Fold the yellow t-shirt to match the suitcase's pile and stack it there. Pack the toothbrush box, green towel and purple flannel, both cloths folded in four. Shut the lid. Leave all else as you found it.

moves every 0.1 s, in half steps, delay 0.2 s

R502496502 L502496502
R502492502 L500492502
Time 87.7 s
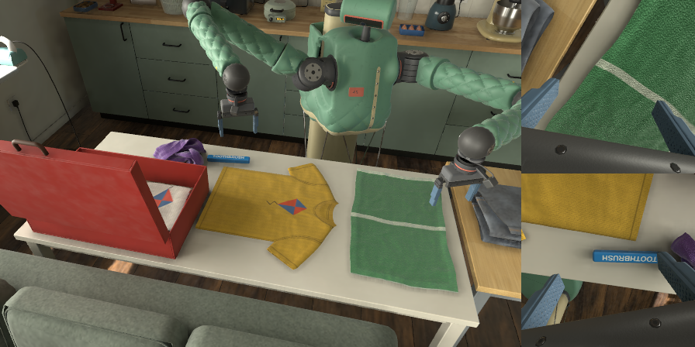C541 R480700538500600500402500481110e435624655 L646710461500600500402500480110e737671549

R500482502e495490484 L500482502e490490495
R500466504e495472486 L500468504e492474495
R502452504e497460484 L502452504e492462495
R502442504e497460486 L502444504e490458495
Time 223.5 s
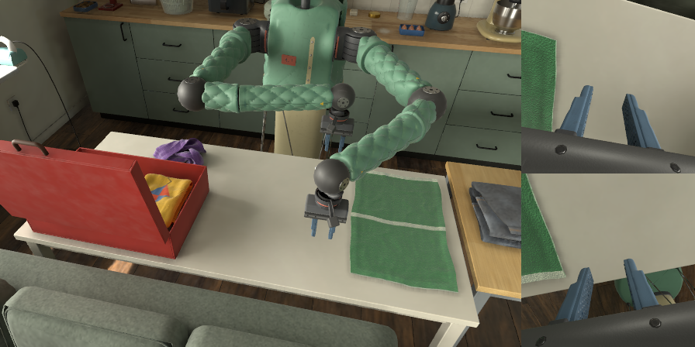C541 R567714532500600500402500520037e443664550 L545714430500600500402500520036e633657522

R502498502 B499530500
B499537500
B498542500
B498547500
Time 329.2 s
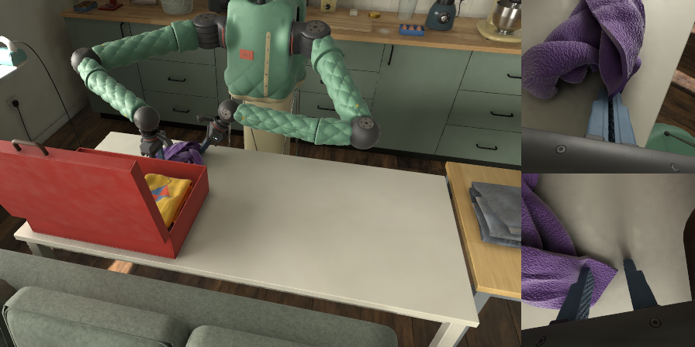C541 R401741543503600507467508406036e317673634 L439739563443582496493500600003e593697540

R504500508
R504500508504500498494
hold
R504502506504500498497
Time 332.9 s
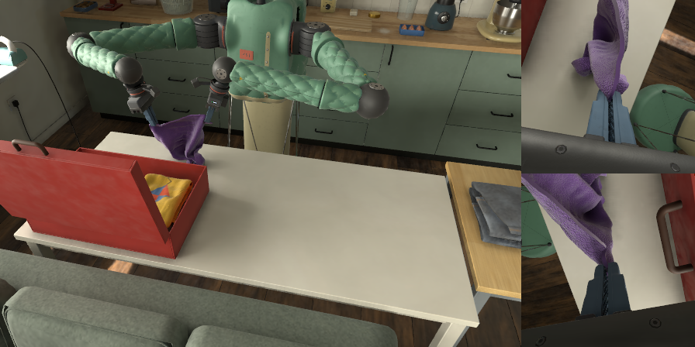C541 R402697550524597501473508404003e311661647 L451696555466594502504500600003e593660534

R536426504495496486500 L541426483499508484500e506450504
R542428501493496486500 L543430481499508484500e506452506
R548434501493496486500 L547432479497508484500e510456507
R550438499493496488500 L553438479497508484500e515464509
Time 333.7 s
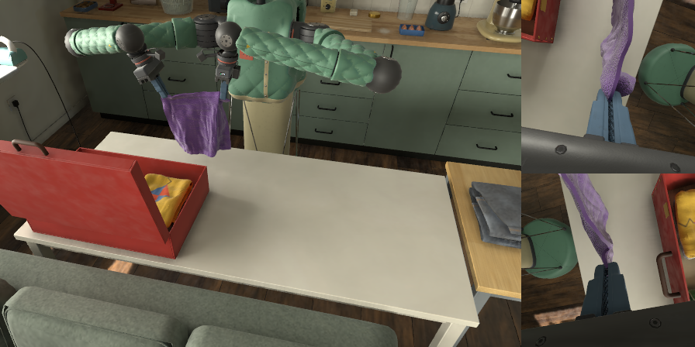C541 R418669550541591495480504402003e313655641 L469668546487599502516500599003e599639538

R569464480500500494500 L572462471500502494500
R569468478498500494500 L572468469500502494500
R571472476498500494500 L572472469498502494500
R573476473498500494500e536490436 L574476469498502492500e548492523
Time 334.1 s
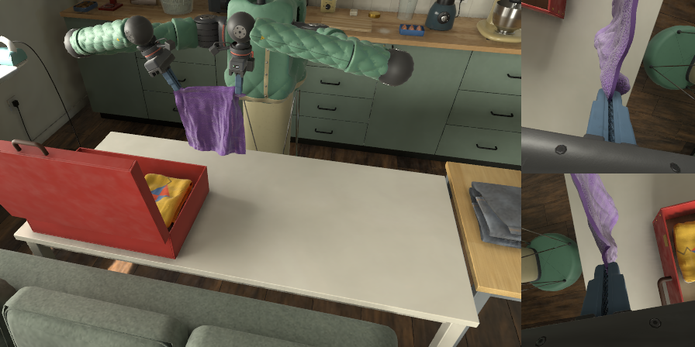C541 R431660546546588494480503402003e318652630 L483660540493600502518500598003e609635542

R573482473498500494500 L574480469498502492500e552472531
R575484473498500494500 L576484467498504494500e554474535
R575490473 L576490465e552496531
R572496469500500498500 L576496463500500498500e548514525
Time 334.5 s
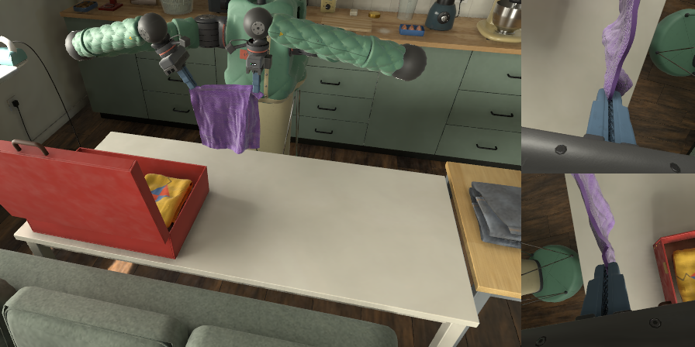C541 R446656540550586493480503402003e325649618 L498655533498600501519500598003e620631548

R572498466 L574496461e546518523
R570500466 L574498461
R568498466 L572498462
R566498464 L570498464
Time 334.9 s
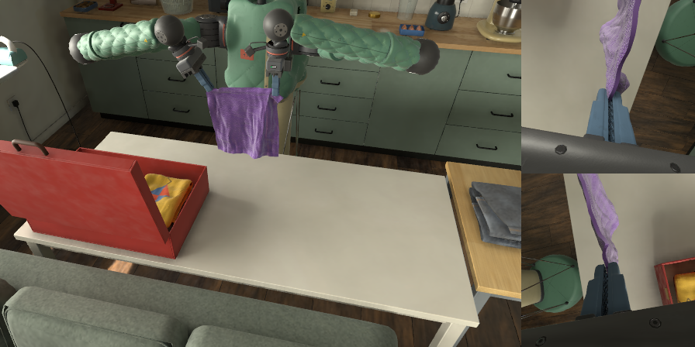C541 R461655533552585493480504402003e334648605 L514654525500600500520500598003e632631555

R566498462e558498440 L568496462
R564498458e561496442 L568496460
R558498462e557498448 L558496464
R548498467e549502457 L550496469
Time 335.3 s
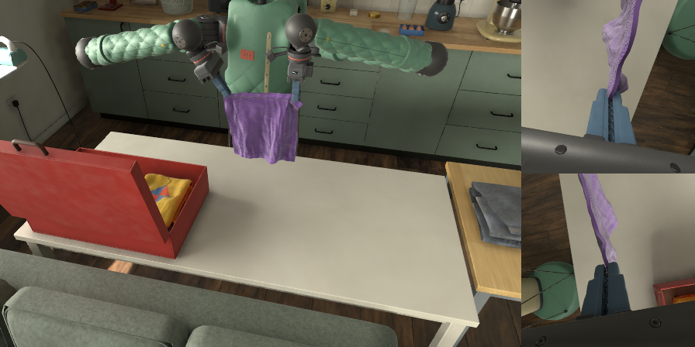C541 R476656525552585493480504402003e345646593 L529655516499600500520500598003e642635561

R535498476e538504468 L537496478
R523498485e529504476 L525496486
R510496493 L512496495
hold
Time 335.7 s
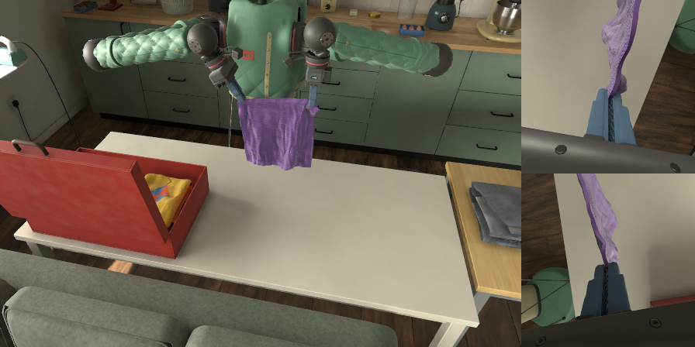C541 R487656517552585493480504402003e355645585 L541655509499600500520500598003e647637565

hold
hold
hold
hold
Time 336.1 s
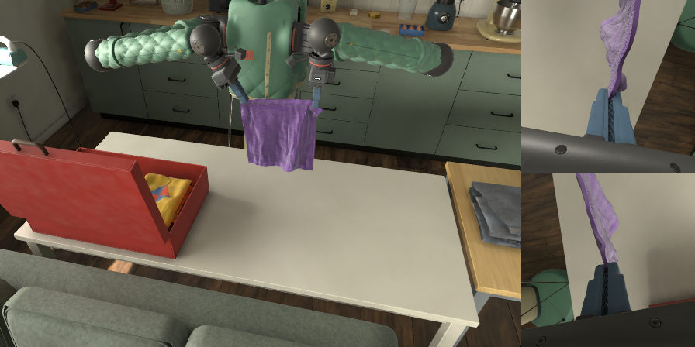C541 R488656516552585492480503402003e357644583 L542655508500600500520500598003e648638566

R494498504 L496496504
L494494504
hold
hold
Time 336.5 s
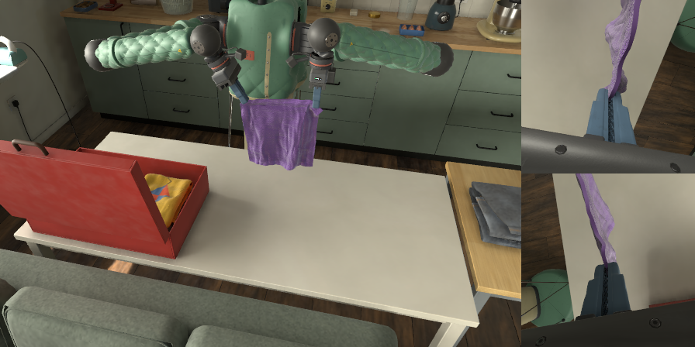C541 R488656516552585492480503402003e356644583 L543655508500600500520500598003e648638566

hold
hold
hold
hold
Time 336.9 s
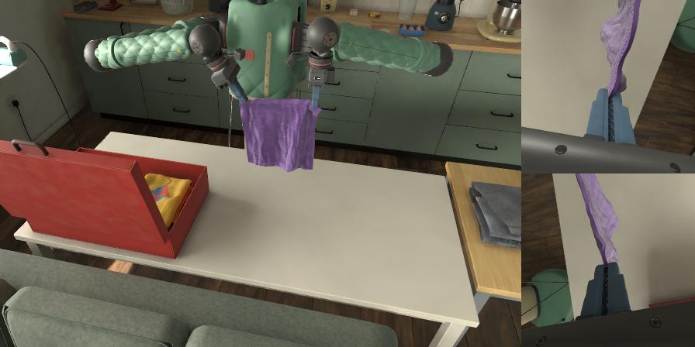C541 R488656516552585492480503402003e356644584 L542654508500600500520500598003e648637566

hold
hold
hold
hold
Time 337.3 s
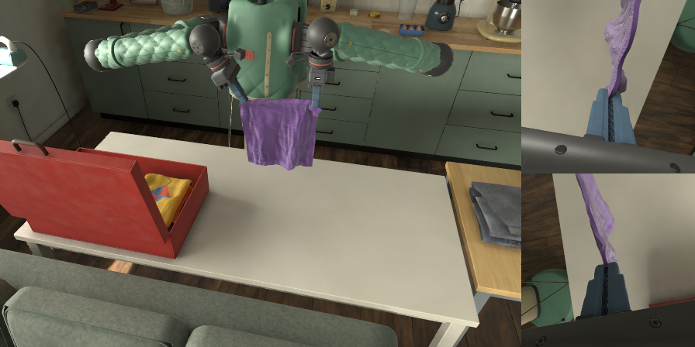C541 R488656516552585492480503402003e356644584 L542654508500600500520500598003e648637566

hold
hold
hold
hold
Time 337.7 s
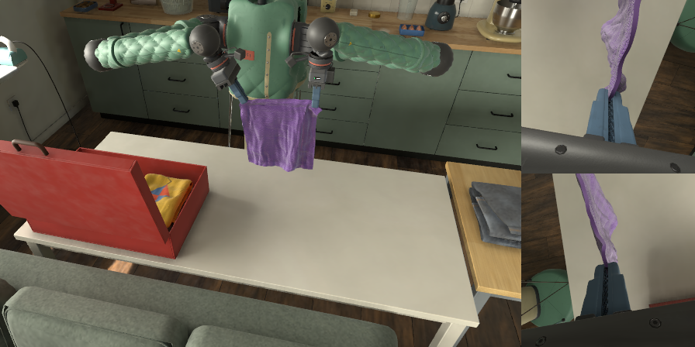C541 R488656516552585492480503402003e356644584 L542654508500600500520500598003e648637566

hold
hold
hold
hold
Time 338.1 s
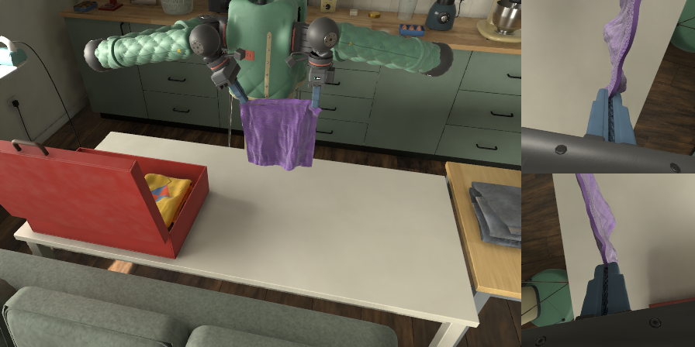C541 R488656516552585492480503402003e356644584 L542654508500600500520500598003e648637566

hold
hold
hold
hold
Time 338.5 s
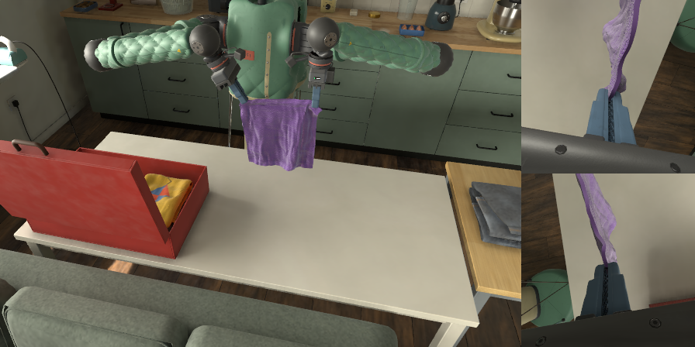C541 R488656516552585492480503402003e356644584 L542654508500600500520500598003e648637566

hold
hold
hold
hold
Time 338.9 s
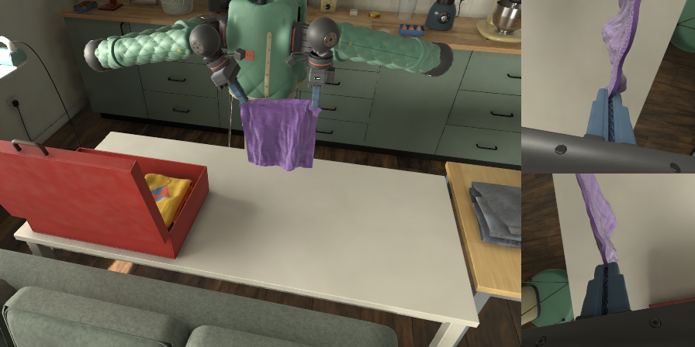C541 R488656516552585492480503402003e356644584 L542654508500600500520500598003e648637566

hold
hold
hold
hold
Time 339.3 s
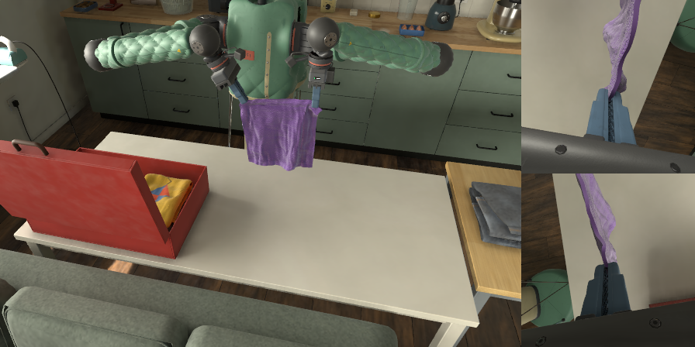C541 R488656516552585492480503402003e356644584 L542654508500600500520500598003e648637566

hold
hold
R500500502 L500500502498502496500e494492496
R504504502498500500500 L504504500498502492500e494482498
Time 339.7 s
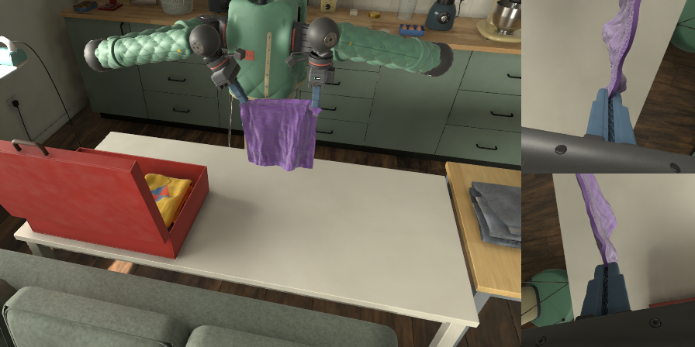C541 R488656516552585492480503402003e356644584 L542654508500600500520500598003e648637566

R506508502 L508508500497500488500
R510512501 L510510499497500486500e490482495
R512516499498500502500 L512516497497500482500e488472497
R514518499 L516516495495500480500e486462499
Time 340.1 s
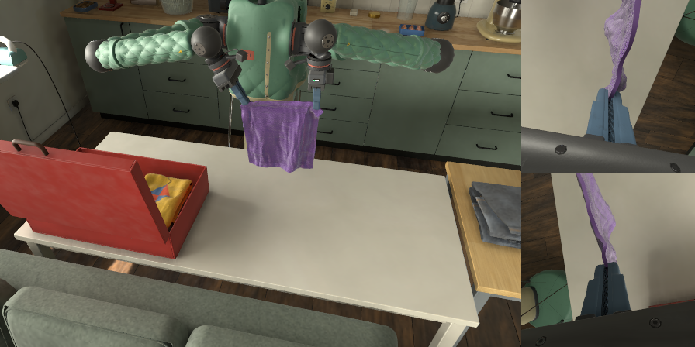C541 R489657516552585492480503402003e357645583 L543656507506600499520500598003e647634566

R514518501 L516518495495500478500e484464497
R516520501498500502500 L516518497495500478500e482460497
R516520501 L516520497495500478500e480462495
R516518499 L516518497495500480500e478462495
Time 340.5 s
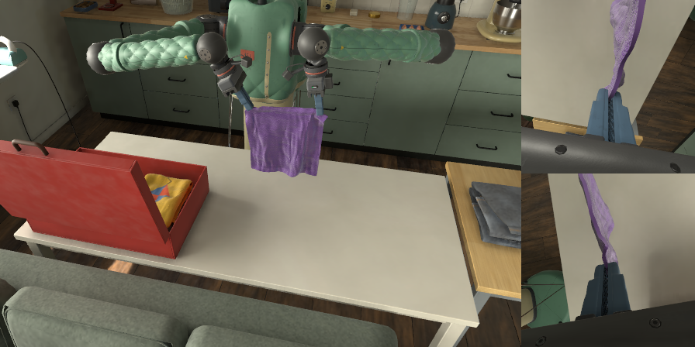C541 R493662515551586491480502402003e359646582 L547661506520598496520500598003e646627567

R516518499498498500500 L514518497497502478500e478462495
R514518499498498502500 L516518495495502478500e472460494
R512516499498500502500 L514514495495500480500e474466494
R512512501 L512510497497500484500e477476491
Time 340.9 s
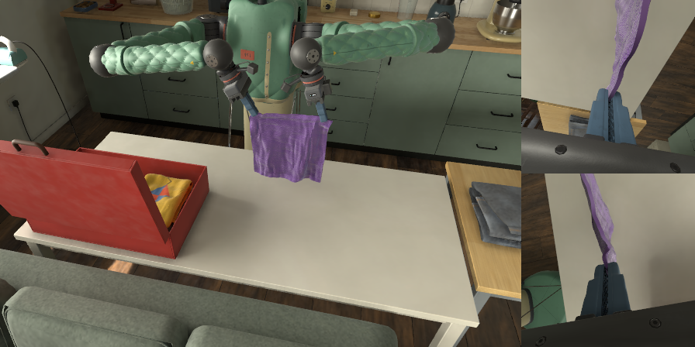C541 R497667515550586491481501402003e361648579 L551666505535593493520500598003e643618568

R508510502498500500500 L508508502497500488500e477480491
R506506502 L506506502498500492500e479482491
hold
L498498502500500498500
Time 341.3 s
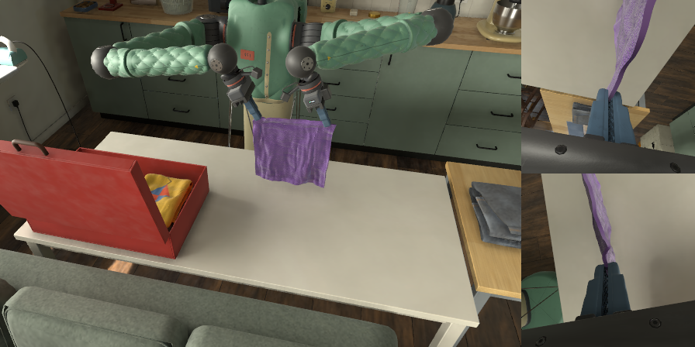C541 R499670514549586490480500402003e363648578 L553669504545589491520500598003e640611569

hold
hold
hold
hold
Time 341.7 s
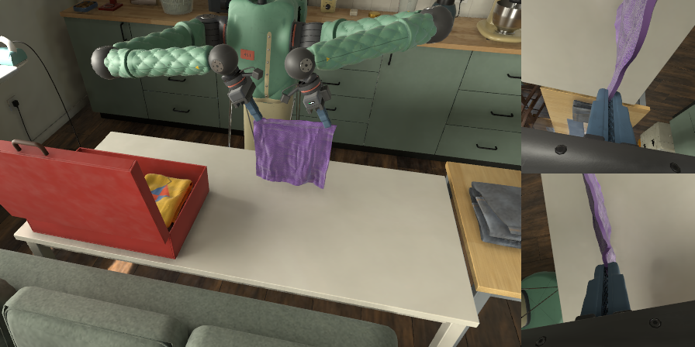C541 R499670514549586490480500402003e363649578 L553669503546588490520500598003e639609569

hold
hold
hold
hold
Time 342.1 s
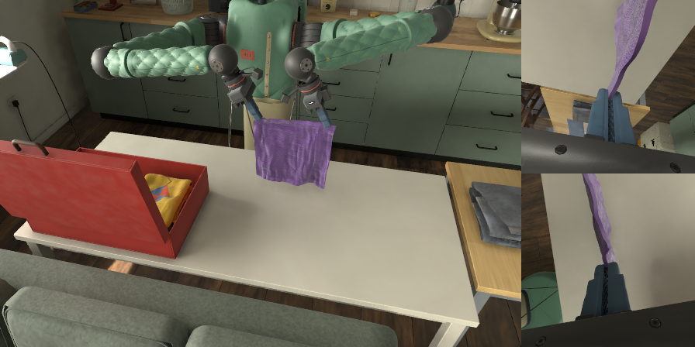C541 R499670514549586490480500402003e363649578 L553669503546588491520500598003e639610569

hold
hold
hold
hold
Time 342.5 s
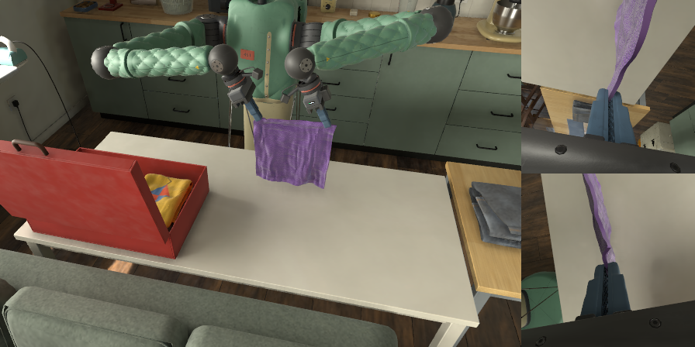C541 R499670514549586490480500402003e363649578 L553669503546588491520500598003e639610569

hold
hold
hold
hold
hold
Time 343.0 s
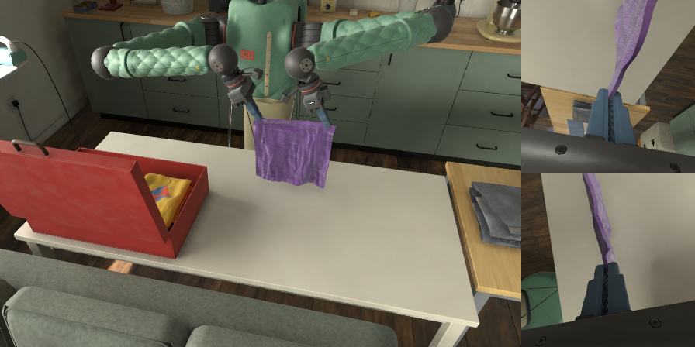C541 R499670514549586490480500402003e363649578 L553669503546588491520500598003e639610569

R498502498500500502500 L498502498
R496508494 L496508494502500498500
R495516486502500502500 L495516486502500496500
R493522478504500502500 L493520480504500496500
R490526475506500504500 L492524474504500496500
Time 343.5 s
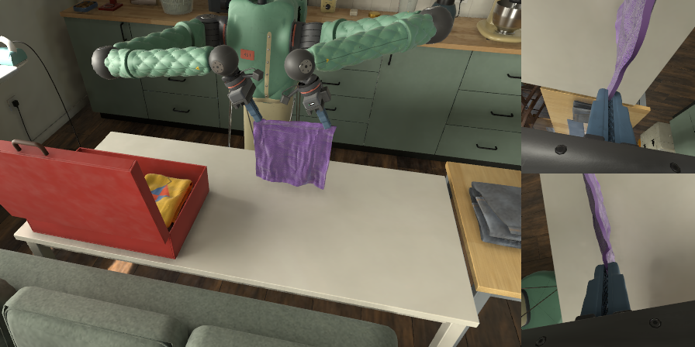C541 R499671513548587490480500402003e364649578 L553670503546588491520500598003e639610568

R490526473506500504500 L490528471504500496500
R492528468504500502500 L492530468504502496500
R492530468504500500500 L492528468504502498500e464512470
R492530468 L492528468e464514470
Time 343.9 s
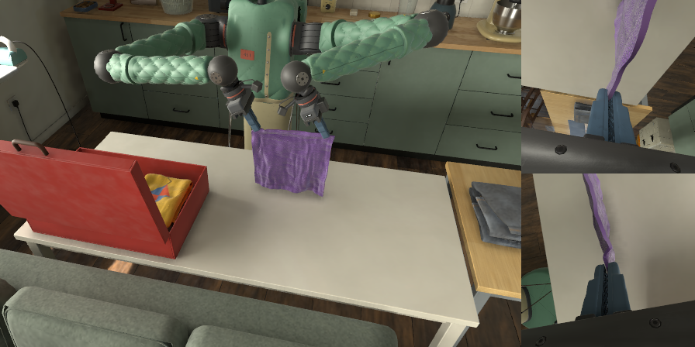C541 R498677508547588494480504402003e366652576 L552676497549587494519496598003e634612563

R490528467502500500500 L490528467502500500500e462516468
R490526467504500500500 L490528469504500500500
R490528467504500498500 L490526469504500500500
R492530468e521524487 L492528468
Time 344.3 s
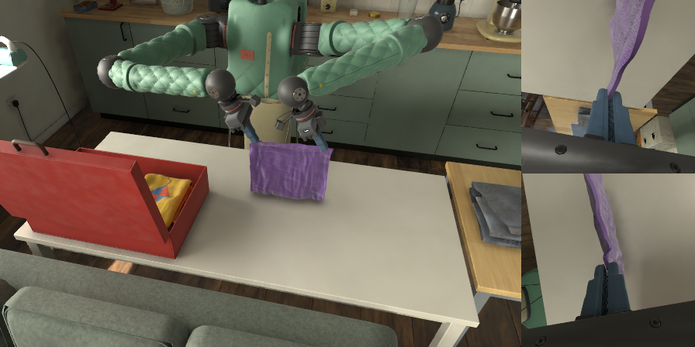C541 R496684500547588496480506402003e369656574 L551683489550586496520493598003e629614559

R492528468e519520489 L492528466502500498500
R492526468500500500500e523522487 L492528466
R490528467502500500500e527524484 L490528469
R490530467 L492530468500502500500
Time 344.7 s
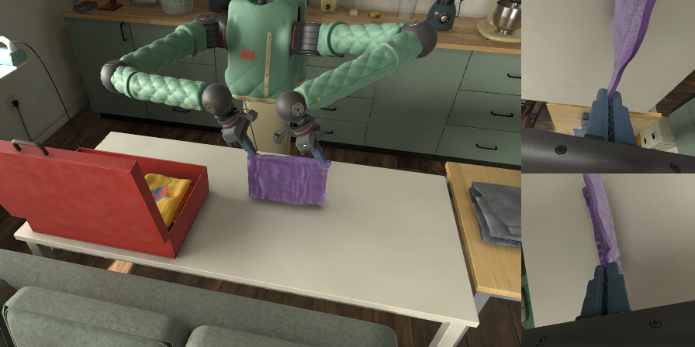C541 R495691493548588498480509402003e371660572 L549690482551586498519491598003e624617554

R492530468 L492530468
R492532470 L492530468
R492532470498500500500 L492532470e462526472
R492532470496500500500 L492532470498500500500e462524474
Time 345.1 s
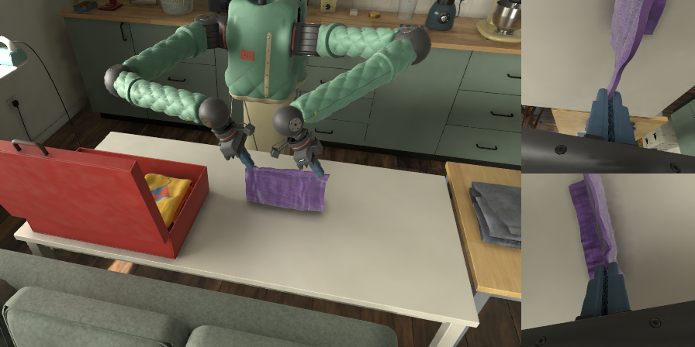C541 R493698485548588499480510402003e374663571 L547697474551586498520490598003e618620550

R492534470 L490532473496500500500e464524476
R492530474496500500500 L493530476496500500500
R493526478 L495526478
R495518486 L495518484498500502500
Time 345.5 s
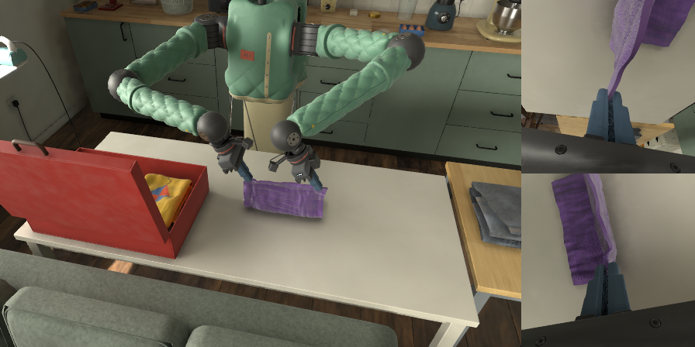C541 R492706478547588498480508402003e377667569 L546705467551586498520491598003e614624547

R497512490 L495512490
L498504496498500500500
hold
hold
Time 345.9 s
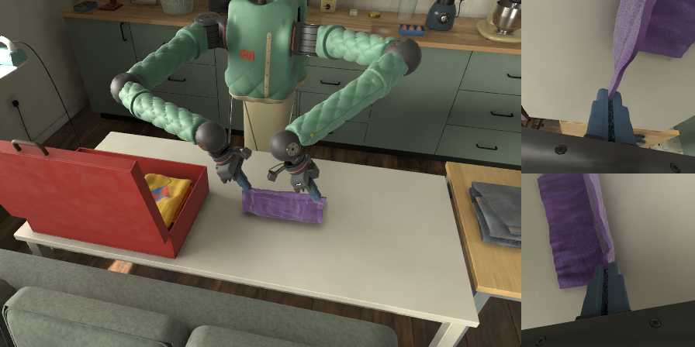C541 R491711474547588497480507402003e379670569 L545710463550587497519492598003e612627545

hold
R498498502
R498498502
hold
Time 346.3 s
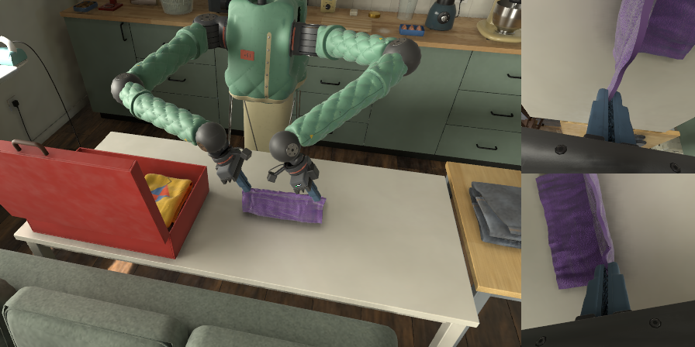C541 R491711474547588497480507402003e379670569 L545710463550586496519493598003e611627545

hold
hold
R498496506496500502500 L498496508498500500500
R501496510492500502500 L501496512494502500500
R503496516488500503500 L503496516488502503500
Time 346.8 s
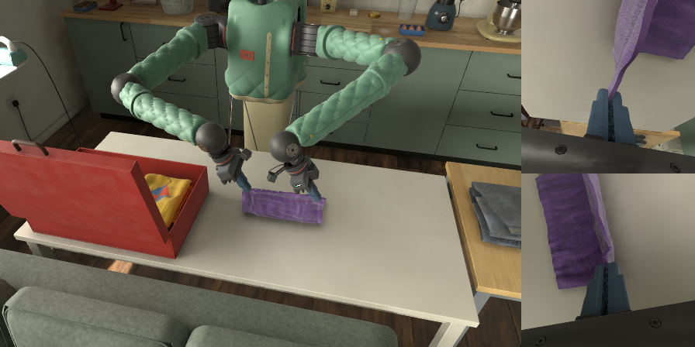C541 R491711474547588497480507402003e379670569 L545710463550586496519493598003e611627545

R503498522486498503500e492502504 L503498522486500505500
R504498528482498503500e486498507 L504500528482500505500
R502500530480500503500 L504504530480500505500
R504502532478500505500 L504506534480500505500
